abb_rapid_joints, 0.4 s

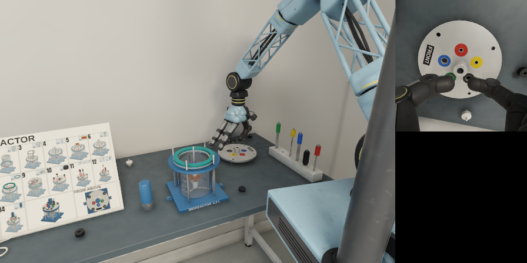R joints 6 37 22 105 -19 42 -88, 698 126 77, -1 1 -100, -41 91 1, 19, tips 0 -22 158, 30 124 157, 0 20 160, -30 123 159. Torso joints 452. Base. Camera -278 473 535, 92 -15 -37, -18 -98 -4
MoveAbsJ [6.1,36.8,22.3,104.9,-18.6,42.2,-88.3], vmax, fine, tool0;
g_MoveTo 18.9;
Set_thumb [0.0,-22.1,157.6];
Set_index [30.3,124.2,156.7];
Set_middle [0.0,20.1,160.0];
Set_ring [-30.3,123.0,158.6];
Set_torso [452.3];
Set_base [0.0,0.0,0.0];

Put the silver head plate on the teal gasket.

MoveAbsJ [6.0,36.8,22.3,105.0,-18.6,42.1,-88.3], vmax, fine, tool0;
g_MoveTo 32.8;
Set_thumb [0.0,-31.2,157.6];
Set_index [30.3,124.2,157.1];
Set_middle [0.0,28.3,160.0];
Set_ring [-30.3,124.7,157.0];
Set_base [-0.1,0.0,0.0];
